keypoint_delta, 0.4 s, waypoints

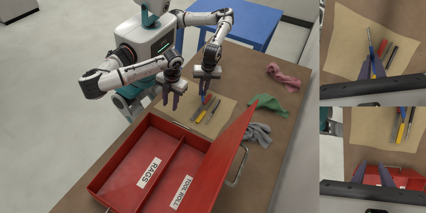R 52 756 651, 0 100 0, 82 0 -57, 40. L 230 827 802, 0 100 1, 100 0 -6, 13. Base. Camera 904, 0 76 65, 100 -1 0

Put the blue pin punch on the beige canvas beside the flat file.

R500500500500500500500500500 L471501471486499492516500504 B500500500
